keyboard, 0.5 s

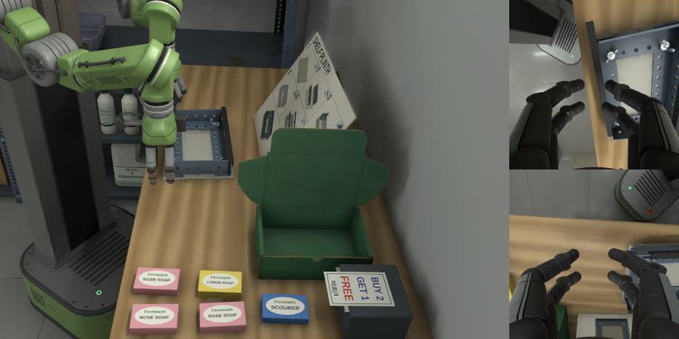R -157 696 888, 0 100 0, -12 0 99, 39, tips 19 -28 147, 18 28 147, -18 28 147, -18 -28 147. L -194 687 1141, -6 100 1, 99 6 -9, 27, tips 18 22 146, 18 -21 146, -18 -21 146, -18 19 146. Base. Camera 791, 4 61 79, 100 -6 0

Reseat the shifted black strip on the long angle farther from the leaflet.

L> d9 f11 s17 q10 l2 middle 0 2 0 ring 0 -1 0
